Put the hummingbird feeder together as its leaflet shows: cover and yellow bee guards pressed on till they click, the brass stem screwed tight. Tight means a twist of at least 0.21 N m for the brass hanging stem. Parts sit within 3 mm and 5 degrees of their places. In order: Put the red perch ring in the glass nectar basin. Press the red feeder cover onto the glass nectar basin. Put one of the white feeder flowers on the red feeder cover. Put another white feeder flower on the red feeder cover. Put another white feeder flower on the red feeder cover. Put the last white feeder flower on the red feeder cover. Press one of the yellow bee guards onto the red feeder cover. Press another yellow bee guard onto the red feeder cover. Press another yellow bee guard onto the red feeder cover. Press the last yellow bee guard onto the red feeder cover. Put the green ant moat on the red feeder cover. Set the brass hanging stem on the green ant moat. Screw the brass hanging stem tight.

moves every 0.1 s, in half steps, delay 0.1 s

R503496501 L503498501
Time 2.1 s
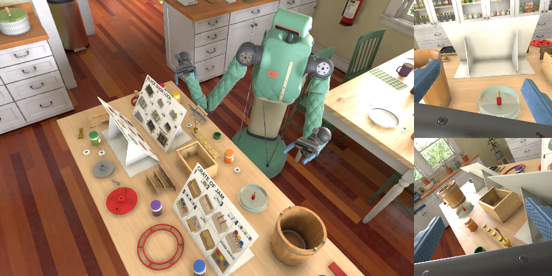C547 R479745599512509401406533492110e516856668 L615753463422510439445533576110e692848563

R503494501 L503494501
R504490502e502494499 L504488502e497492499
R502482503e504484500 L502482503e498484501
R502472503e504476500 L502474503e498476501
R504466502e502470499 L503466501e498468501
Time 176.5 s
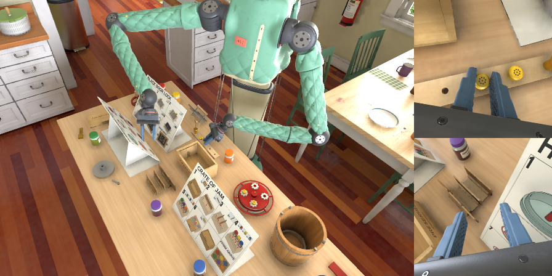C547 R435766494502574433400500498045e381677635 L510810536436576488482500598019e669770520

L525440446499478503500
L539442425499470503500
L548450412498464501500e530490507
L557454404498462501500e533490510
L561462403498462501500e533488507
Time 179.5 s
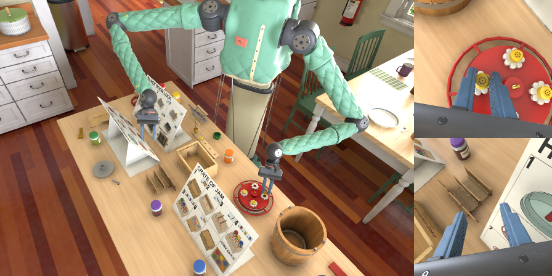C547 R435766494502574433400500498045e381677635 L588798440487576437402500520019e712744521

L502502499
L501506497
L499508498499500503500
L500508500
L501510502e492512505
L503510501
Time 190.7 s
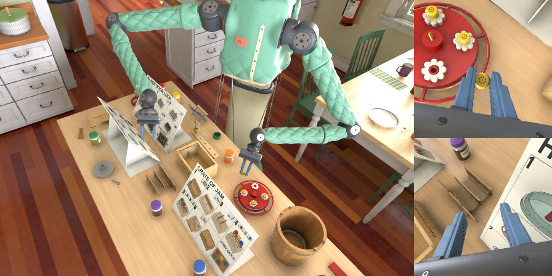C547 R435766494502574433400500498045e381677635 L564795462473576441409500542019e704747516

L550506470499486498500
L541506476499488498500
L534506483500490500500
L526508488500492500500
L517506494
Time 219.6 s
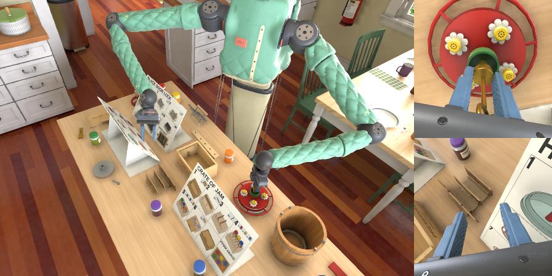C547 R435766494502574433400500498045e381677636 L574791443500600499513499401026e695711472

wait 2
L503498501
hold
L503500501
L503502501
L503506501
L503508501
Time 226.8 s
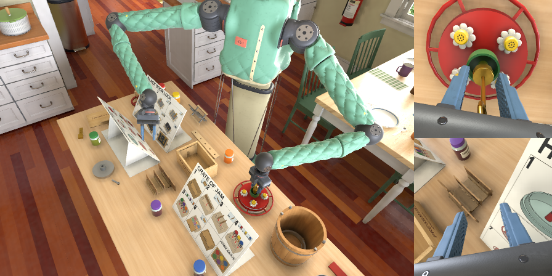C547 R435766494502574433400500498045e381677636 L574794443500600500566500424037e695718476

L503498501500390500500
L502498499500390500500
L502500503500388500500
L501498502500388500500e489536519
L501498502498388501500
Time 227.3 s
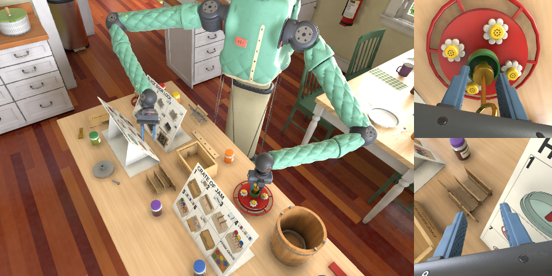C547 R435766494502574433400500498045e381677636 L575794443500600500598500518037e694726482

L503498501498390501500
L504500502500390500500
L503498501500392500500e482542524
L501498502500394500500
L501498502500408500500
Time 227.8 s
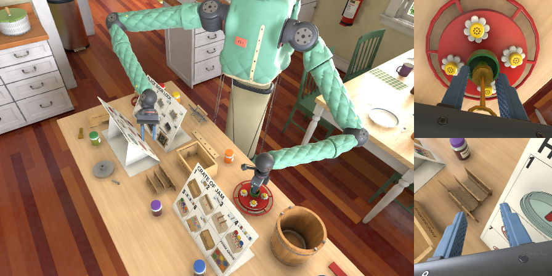C547 R435766495502574433400500498045e381677636 L575794443500600500535500594037e692737490

L503498501500432500500
L503498501498462501500e487514506
hold
hold
L503498501500500500463
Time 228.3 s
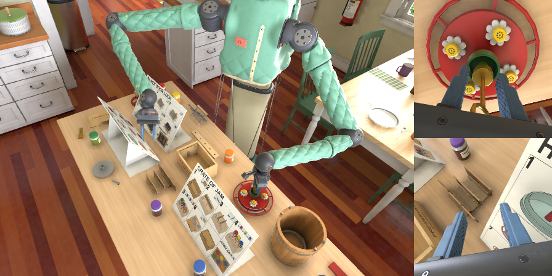C547 R435766494502574433400500498045e381677635 L575794443499600500494500600037e691740493

L503498501
hold
hold
hold
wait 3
L501500502500516500500
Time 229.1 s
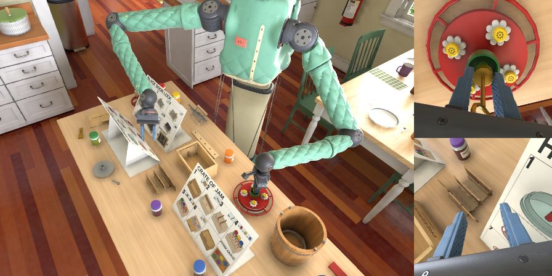C547 R435766494502574433400500498045e381677635 L575794443500600500493500600026e691740493

L501502502500534500500
L501502502500548500500
L501502502500558500500
L501502502500582500500
L501502502500602500500e504462466
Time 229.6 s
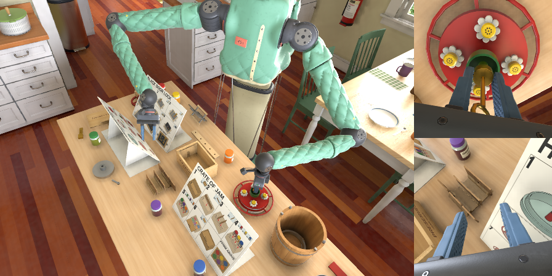C547 R435766495502574433400500498045e381677635 L575794443500600500542500591026e693735488

L501502502500610500500
L501502502500612500500
L501502502500612500500
L501502502500610500500e498466471
L501502502500612500500
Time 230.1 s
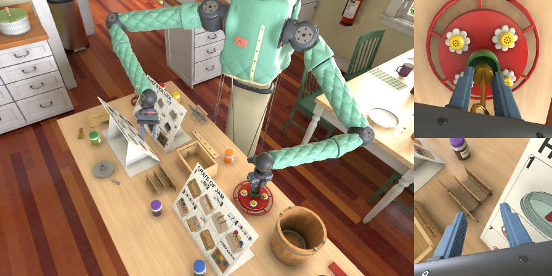C547 R435766494502574433400500498045e381677635 L575794443500600500599500511026e695724480

L501502502500614500500
L501502502500612500500
L501502502500614500500e493470474
L501502502500614500500
L501502502500612500500
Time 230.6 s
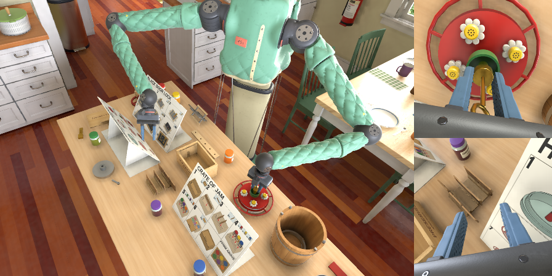C547 R435766494502574433400500498045e381677635 L575794443500600500559500419026e695715474

L501502502500610500500
L501502502498610501500
L501500502498614501500e489472476
L501500502500612500500
L501500502500612500500
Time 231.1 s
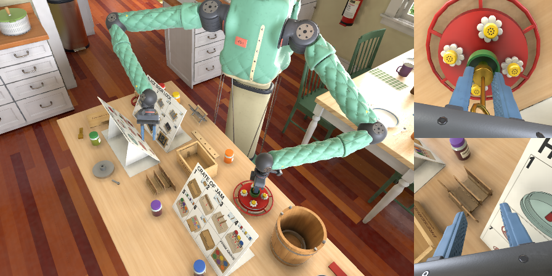C547 R435766494502574433400500498045e381677635 L575794443500600500461500408026e695708470

L501500502498612501500
L501500502498614501500
L501500502498610501500
L501500502500610500500e487476480
L501500502500608500500
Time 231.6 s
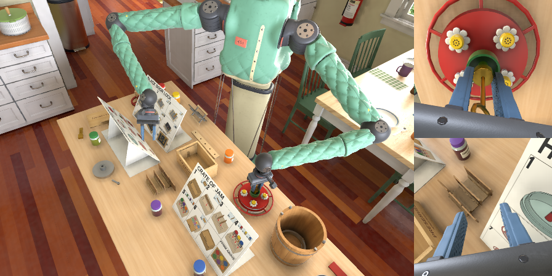C547 R435766494502574433400500498045e381677636 L575794443500600500401500488026e693701466

L501500502500580500500
L501500502500554500500
L502500503500540500500
L502500503500536500500
L501500502500536500500
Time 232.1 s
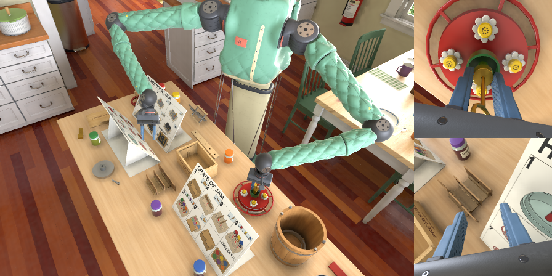C547 R435766494502574433400500498045e381677636 L575794443500600500409500541026e693698464

L501500502500542500500
L501500502500568500500
L501500502500592500500e487482484
L501500502500588500500
L501500502500566500500
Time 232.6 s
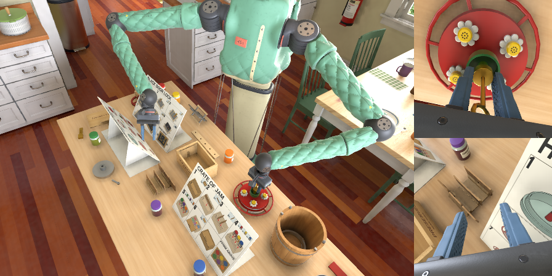C547 R435766494502574433400500498045e381677636 L575794443500600500451500587026e692694462

L501500502500538500500
hold
hold
L501496502
L501494502498500501511
hold
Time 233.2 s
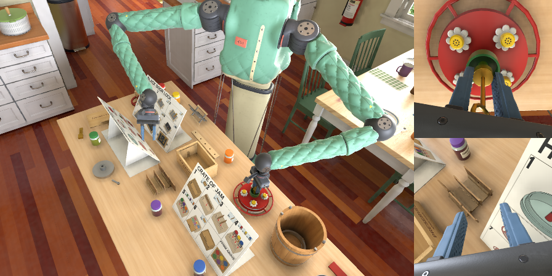C547 R435766494502574433400500498045e381677636 L575794443500600500467500594026e691693461

hold
hold
L503498501500496500500
L503500501500484500500
L503502501501470502500
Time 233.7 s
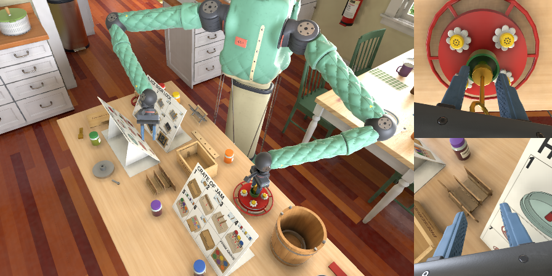C547 R435766495502574433400500498045e381677636 L575794443500600500464500593037e692694461

L501502502501454502500
L504500502500440500500
L501498502500418500500e494516502
L501498502500400500500
L501498502500392500500
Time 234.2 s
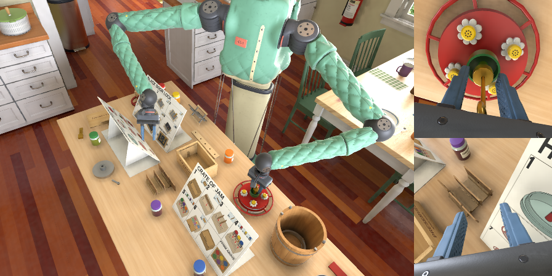C547 R435766494502574433400500498045e381677636 L575794443500600500419500558037e693697463

L503498501500390500500
L504498502500388500500
L501498502500390500500
L501498502500390500500e494524509
L503498501500390500500
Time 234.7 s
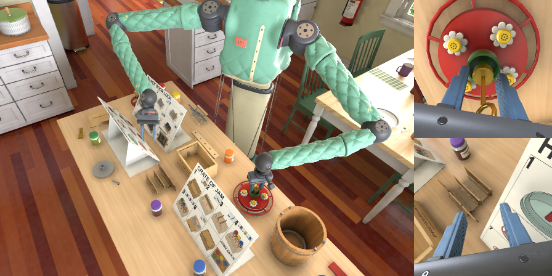C547 R435766494502574433400500498045e381677636 L574794443500600500408500460037e694704467

L503498501500388500500
L503498501500390500500
L501498502500390500500e494526509
L501498502500388500500
L503498501500388500500
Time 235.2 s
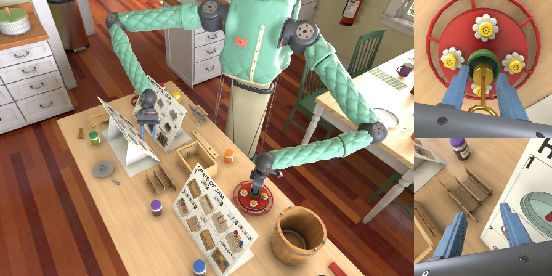C547 R435766494502574433400500498045e381677636 L574794443500600500489500401037e695711471

L504500502500392500500
L501500502500392500500
L501498502500388500500e493530514
L501498502500388500500
L503498501500390500500
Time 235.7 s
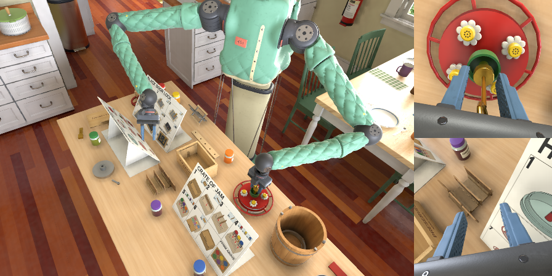C547 R435766494502574433400500498045e381677636 L575794443500600500579500439037e695718476

L503498501500388500500
L503498501500390500500e490534518
L501498502498390501500
L501498502498390501500
L502500503500388500500
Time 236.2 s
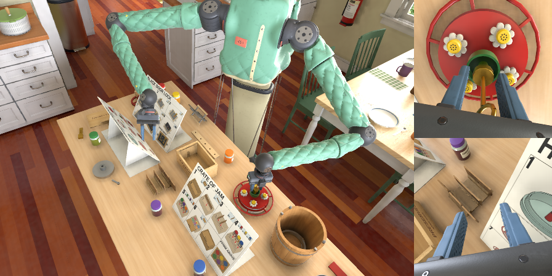C547 R435766494502574433400500498045e381677635 L575794443500600500592500538037e694728483

L504498502500390500500e485540521
L501498502500388500500
L503498501500392500500
L503498501500412500500
L503498501500432500500e484526515
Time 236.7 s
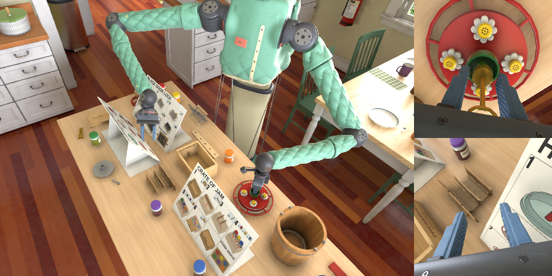C547 R435766494502574433400500498045e381677636 L575794443500600500517500599037e692739491

L503500501500464500500
hold
L501498502500498500500
L501496502500500500463
hold
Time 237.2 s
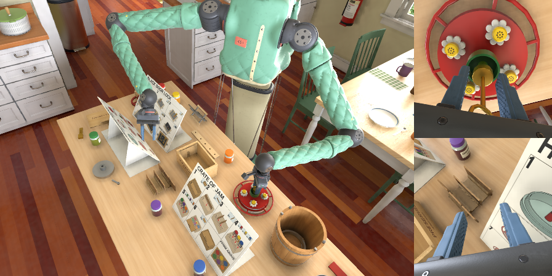C547 R435766494502574433400500498045e381677635 L575794443500600501493499600037e691740492

hold
hold
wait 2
L503500501500516500500
L503502501500532500500
L503502501498546501500
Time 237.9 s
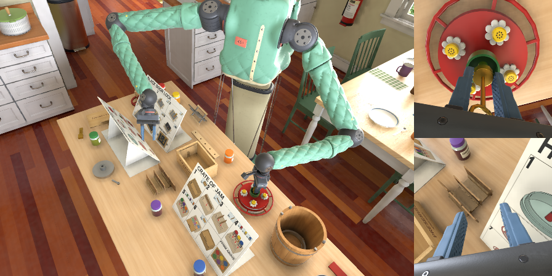C547 R435766495502574433400500498045e381677635 L575794443500600500501500600026e692739491

L503502501498560501500
L503502501500582500500
L503502501500602500500e503462465
L503502501498610501500
L503502501498614501500
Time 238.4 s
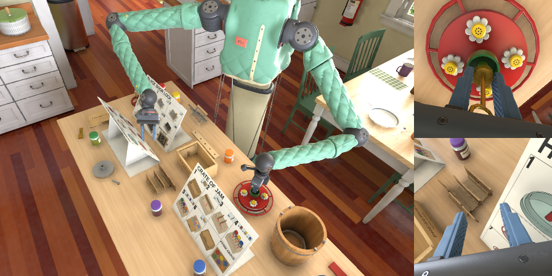C547 R435766495502574433400500498045e381677635 L575794443500600500567500574026e694730484

L503502501497614499500
L503502501498610501500e497464469
L503502501500610500500
L503502501500612500500
L503502501500612500500
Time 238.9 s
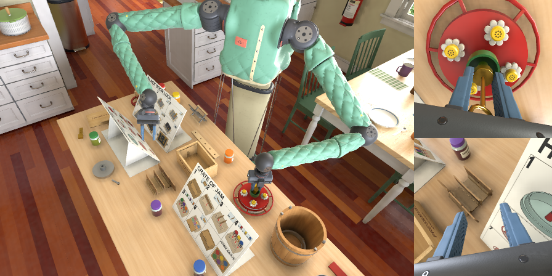C547 R435766495502574433400500498045e381677635 L575794443500600500598500480026e695720478

L501502502500614500500
L500502500500614500500e491470475
L500502500500612500500
L501502502500614500500
L501502502498614501500
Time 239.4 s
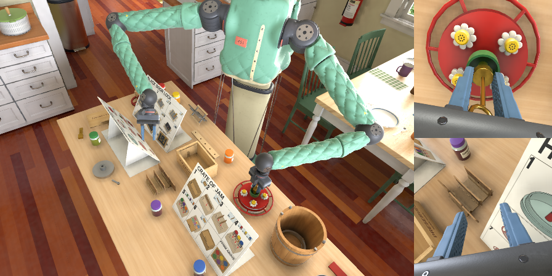C547 R435766494502574433400500498045e381677635 L575794443500600500532500405026e695712472

L501502502498612501500
L501502502500612500500e488476477
L501502502500612500500
L501502502498610501500
L501500502498610501500
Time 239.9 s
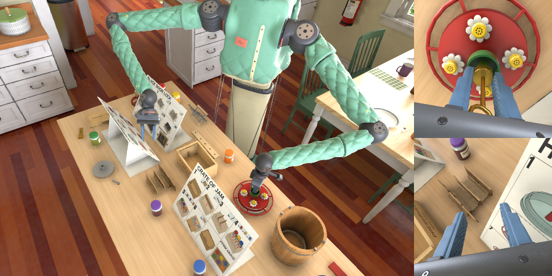C547 R435766494502574433400500498045e381677635 L575794443500600500434500424026e694705468

L501500502498614501500
L501500502500612500500e487476480
L501500502500610500500
L501500502500614500500
L501500502500612500500
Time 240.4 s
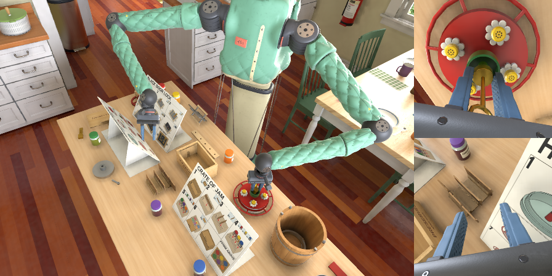C547 R435766494502574433400500498045e381677636 L575794443500600500402500519026e693699464

L502500503500608500500
L502500503500610500500e486478483
L502500503500592500500
L501500502500568500500
L503500501500538500500
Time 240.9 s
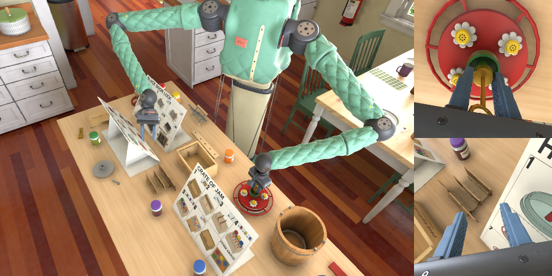C547 R435766494502574433400500498045e381677636 L575794443500600500457500590026e691693461

hold
hold
L503498501
L503494501500500500511
hold
hold
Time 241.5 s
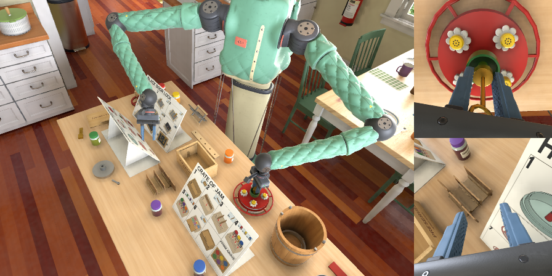C547 R435766494502574433400500498045e381677636 L575794443500600500467500594028e691693461

hold
L502498503500496500500
L501500502500484500500
L501502502500468500500
L503502501500454500500
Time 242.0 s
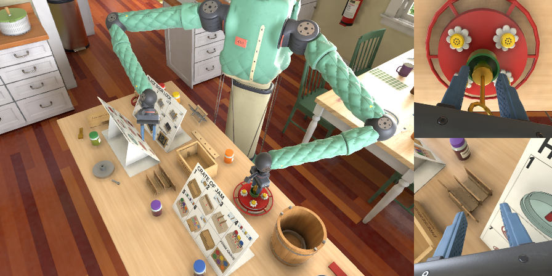C547 R435766495502574433400500498045e381677636 L575794443500600500459500591037e691694461

L503500501500442500500
L503498501498422501500e495516503
L501498502498404501500
L502498503500396500500
L501498502500394500500
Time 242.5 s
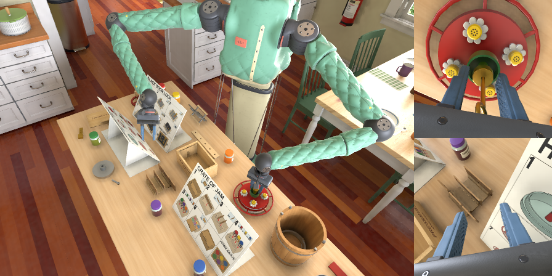C547 R435766494502574433400500498045e381677636 L575794443500600500410500543037e693698464

L503498501500392500500
L503498501500394500500e498522508
L503498501500394500500
L501500502500392500500
L501500502498394501500
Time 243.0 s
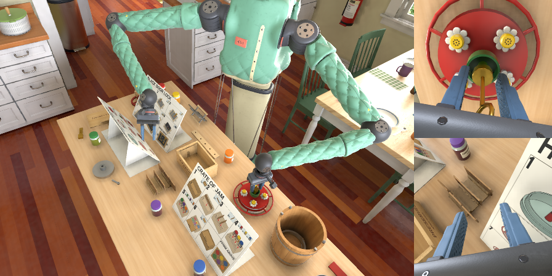C547 R435766494502574433400500498045e381677636 L575794443500600500415500447037e694705467

L503498501498394501500
L504498502500392500500e494524509
L502498503501392502500
L501498502500394500500
L503498501500396500500
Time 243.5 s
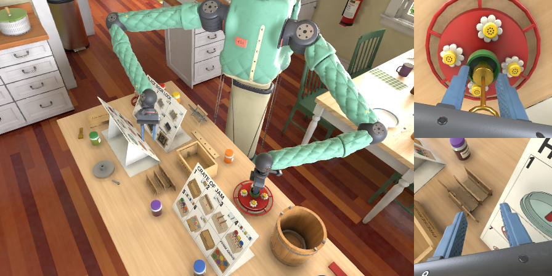C547 R435766494502574433400500498045e381677636 L575794443500600500498500400037e695711472

L502498499500412500500
L501498502500438500500
L501498502500464500500
L501498502
hold
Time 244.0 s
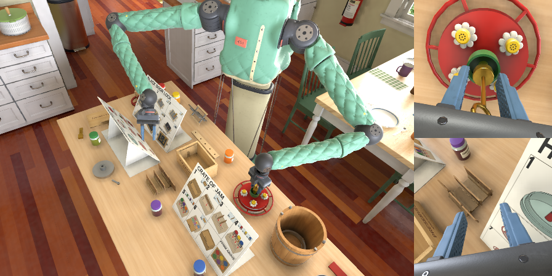C547 R435766494502574433400500498045e381677636 L575794443500600500555500417037e695715474

L501498502500500500463
hold
hold
hold
hold
